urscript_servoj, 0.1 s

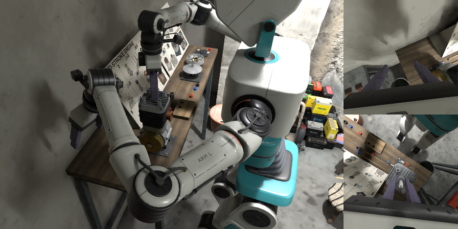R joints 110 -1 -83 79 -72 100 -126, 393 75 255, 0 0 -100, -49 87 0, 30. L joints 107 68 -88 110 -92 83 32, 508 318 230, 42 -7 -91, -18 -98 0, 93. Torso joints 346. Base. Camera 34 773 824, 29 -70 -65, -92 -39 0
servoj([1.9122, -0.0197, -1.4455, 1.3861, -1.2504, 1.7423, -2.2030]) # right
rq_move(196) # right
servoj([1.8595, 1.1939, -1.5403, 1.9248, -1.5991, 1.4454, 0.5671]) # left
rq_move(70) # left
set_torso([0.346])
set_base([0.000, 0.000, 0.0000])

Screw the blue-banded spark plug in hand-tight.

servoj([1.9124, -0.0193, -1.4458, 1.3865, -1.2500, 1.7418, -2.2007]) # right
rq_move(255) # right
set_base([0.000, 0.000, -0.0002])
